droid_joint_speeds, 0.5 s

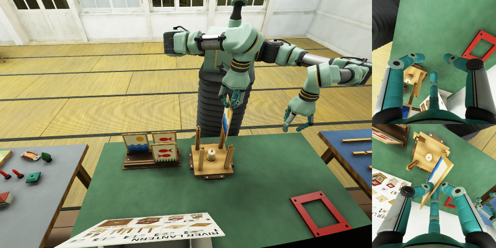R joints 108 4 -85 75 -120 128 105, 498 38 364, 0 -3 -100, -22 97 -3, 0, tips 0 -9 146, 6 4 145, -5 4 146. L joints 92 60 -81 116 -127 122 91, 431 312 250, 0 -1 -100, 22 98 -1, 45, tips 0 31 146, 26 -15 146, -26 -15 147. Torso joints 385. Base. Camera 1071 6 763, -72 -18 -67, -25 97 0

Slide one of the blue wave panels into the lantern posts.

[-0.03, -0.05, 0.01, 0.01, 0.00, -0.04, -0.01, 0.87, 0.000, 0.000, 0.000, 0.000, 0.000, 0.000, 0.000, 0.000, 0.000, 0.00, 0.00, 0.00, 0.00, 0.00, 0.00, 0.00, 0.68, 0.000, 0.000, 0.000, 0.000, 0.000, 0.000, 0.000, 0.000, 0.000, 0.000, 0.000, 0.000, 0.000]
